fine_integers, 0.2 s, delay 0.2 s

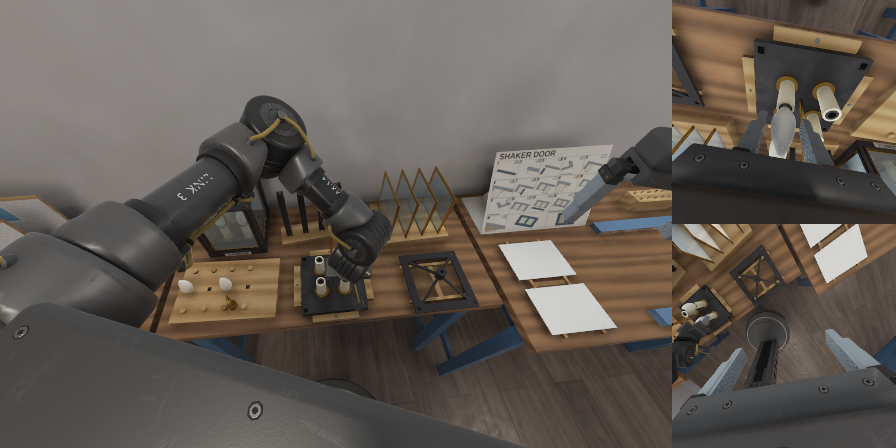R 428 -306 507, 0 0 -100, 0 -100 0, 110. L 441 73 133, 31 9 -94, -26 96 1, 45. Base. Head 14 52. Camera 123 21 773, 60 15 -79, 25 -97 0
42764,-30645,50688,31397,-8,-5,11000,44143,7254,13316,-3721,27866,732,4538,0,0,0,2489,9072

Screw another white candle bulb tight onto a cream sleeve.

42751,-30862,50613,31416,-9,-7,11000,44255,7093,13381,-16374,23384,2920,4538,-13,1,-2,2485,9072
